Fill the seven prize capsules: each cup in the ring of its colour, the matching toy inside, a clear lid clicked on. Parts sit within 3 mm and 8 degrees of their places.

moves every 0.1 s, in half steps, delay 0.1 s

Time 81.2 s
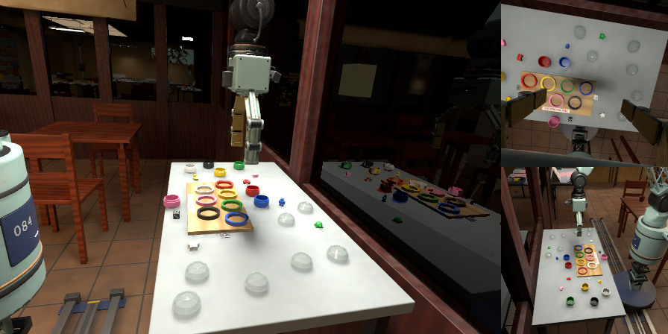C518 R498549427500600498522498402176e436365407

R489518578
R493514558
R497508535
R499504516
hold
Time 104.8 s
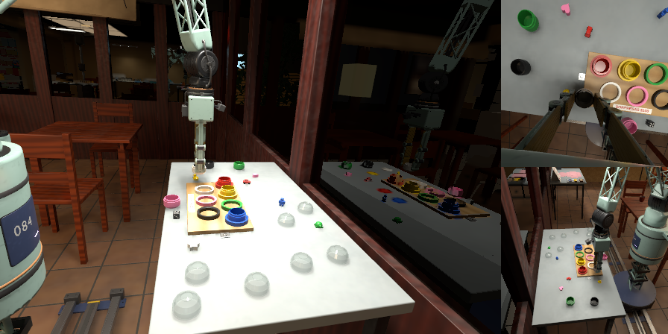C518 R461577482499600502522502402048e434381452

R529514431
R520518455
R512522475
R504516489498500498500
hold
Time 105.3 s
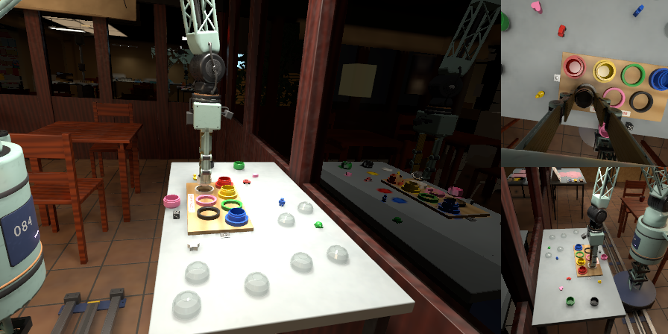C518 R467581469499600501522501402048e440383448

hold
hold
R500514502
R500526502
R502528502
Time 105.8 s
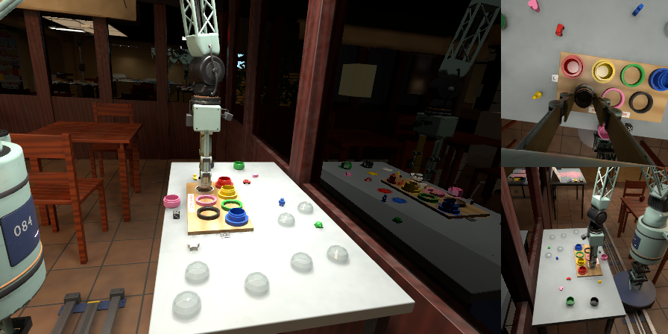C518 R467583469500600500522500402048e442386449

R500518500500500500519
R500508500
hold
hold
hold
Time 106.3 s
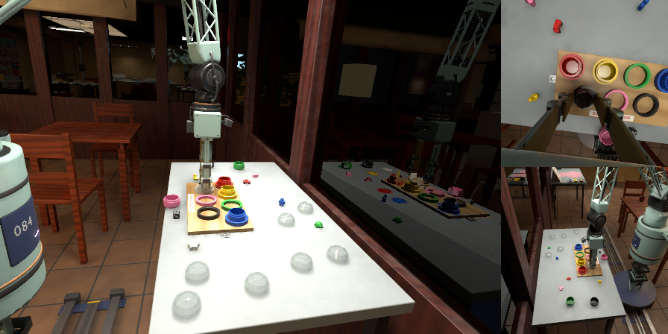C518 R467587469500600500522500402060e444388451

hold
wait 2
R500478500
R500456502
R498448511
R497460525498500500500
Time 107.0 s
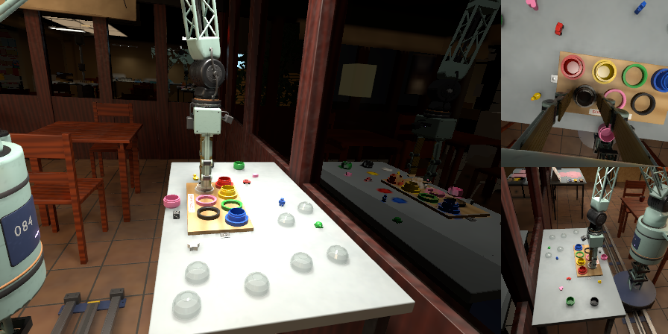C518 R467582469500600500522500402068e441384448

R496476552
R494488574
R492496595
R490498608
R487500614
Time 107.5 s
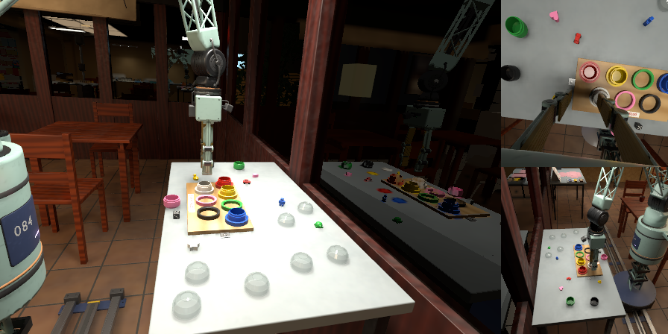C518 R466576487500600499522499402068e431383458

R489502614
R489504612
R487506614
R488510616
R489512612
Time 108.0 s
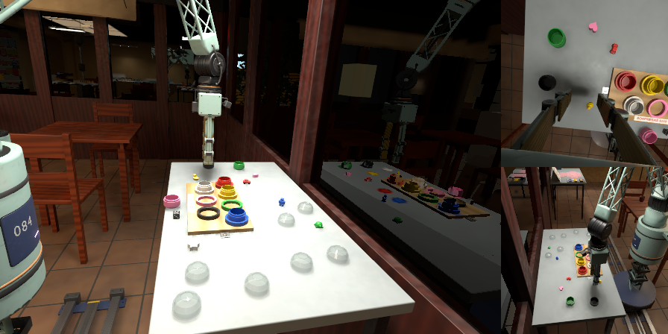C518 R463576514500600498522498402068e426389471

R489516602
R491520589
R494526562
R497528535
R501520514
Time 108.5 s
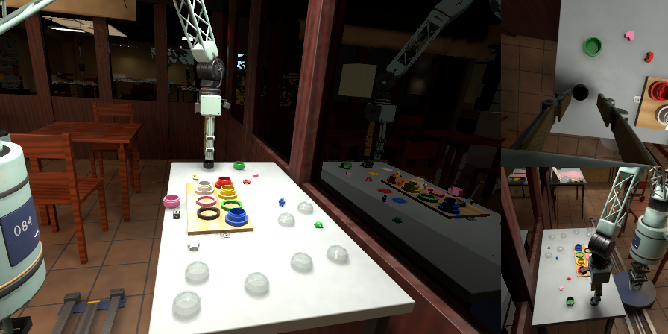C518 R460582539500600497522497402068e423401486

hold
hold
R500500500
R500502502
R500516502502500500500
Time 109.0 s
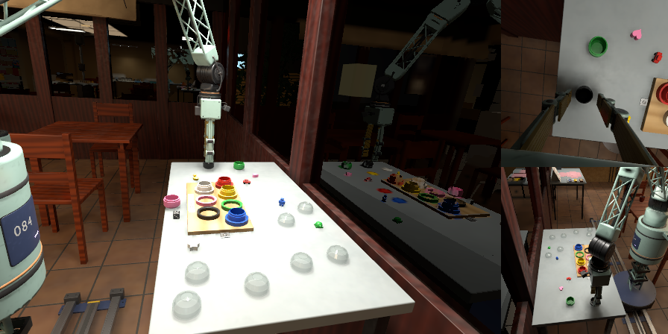C518 R460583541500600499522499402068e423401486

R502530500
R502532500502500500500
R500524502
hold
R500504500
